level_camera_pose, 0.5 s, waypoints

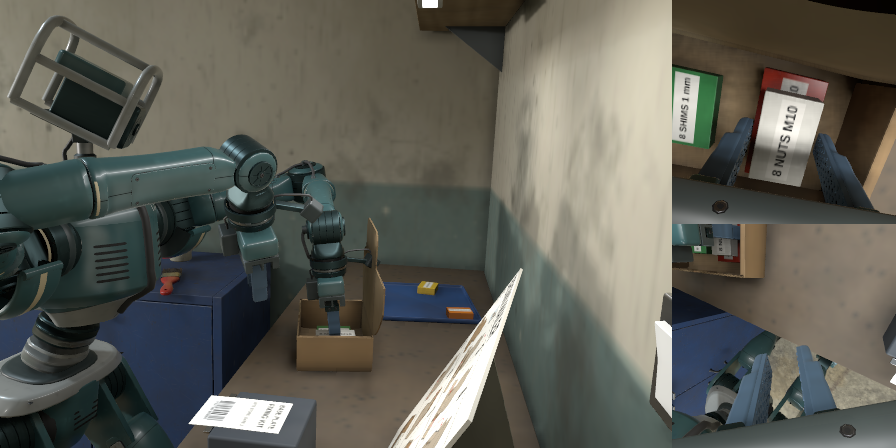R -111 251 840, 1 90 43, 34 40 -85, 24. L 9 409 1056, 11 99 0, 4 0 -100, 55. Base. Camera 1352, 0 18 98, 100 -3 0
R472563460501590543534540415024 L502602514511599500504500400055 B500500500

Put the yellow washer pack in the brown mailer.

L501588522
